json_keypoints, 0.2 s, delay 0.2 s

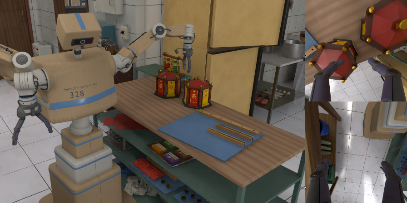R 290 -372 190, 0 0 -100, 0 100 0, 126, tips 0 -74 146, 0 74 147. L 127 756 219, 0 1 -100, -88 48 0, 60, tips 0 39 146, 0 -38 146. Base. Camera 1402 -757 790, -67 63 -38, 68 73 1
{"right": {"points": [290.1, -372.2, 309.6, 289.9, -445.4, 189.8, 289.9, -299.3, 189.5], "thumb": [0.0, -74.4, 146.1], "index": [0.0, 73.6, 146.7]}, "left": {"points": [127.2, 754.7, 339.2, 92.6, 774.8, 219.2, 162.4, 736.6, 219.1], "thumb": [0.0, 38.6, 145.9], "index": [0.0, -37.6, 146.3]}, "base": [0.0, 0.0, 0.000]}

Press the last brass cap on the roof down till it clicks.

{"right": {"points": [289.3, -372.6, 309.7, 289.0, -445.6, 189.7, 289.0, -299.5, 189.7]}, "left": {"points": [146.8, 666.5, 353.7, 108.6, 675.0, 233.5, 186.1, 657.3, 233.9], "thumb": [0.0, 38.4, 146.1], "index": [0.0, -37.5, 146.3]}, "base": [-0.2, 0.0, 0.000]}
